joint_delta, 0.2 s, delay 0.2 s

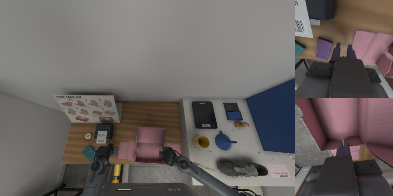R joints -21 34 -51 114 -9 -74 -20, 125 -124 864, 1 0 -100, 100 -4 1, 3. L joints -45 3 1 111 -7 -66 6, 145 253 840, 1 0 -100, -5 -100 0, 24. Torso joints 640. Base. Head 0 69. Camera 216 0 1747, 36 0 -93, 0 -100 0

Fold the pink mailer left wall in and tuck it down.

R498494505489495505499504 L522511472445531533498500 B500500500 E500500
